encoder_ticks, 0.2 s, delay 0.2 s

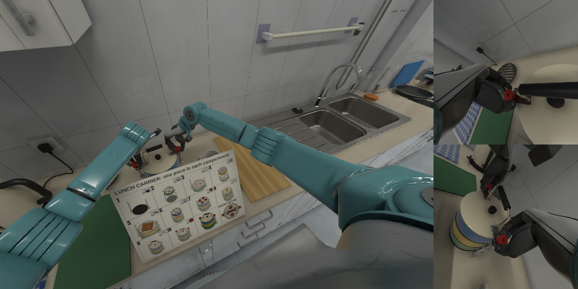R joints 62 15 -54 57 62 -58 -20, 611 -85 188, 0 0 -100, 68 74 0, 24, tips 16 27 125, 24 65 126, 6 65 125. L joints 61 -1 -57 56 8 -93 86, 599 94 188, 0 0 -100, -72 -70 0, 24, tips 15 -27 124, 24 -66 125, 7 -67 125. Torso joints 437. Base. Head -26 45. Camera 105 -37 684, 64 -31 -70, -44 -90 0
2751,2218,1429,2691,2757,1391,1826,24,16,27,125,24,65,126,6,65,125,2738,2040,1404,2681,2139,986,3024,24,15,-27,124,24,-66,125,7,-67,125,437,0,0,2048,1754,2558

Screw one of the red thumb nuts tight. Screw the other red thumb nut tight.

2716,2222,1401,2818,2464,1347,2326,5,17,43,120,23,58,123,6,59,123,2712,2196,1362,2866,2286,1181,2706,5,17,-44,120,23,-60,123,6,-61,123,438,0,0,2048,1755,2558
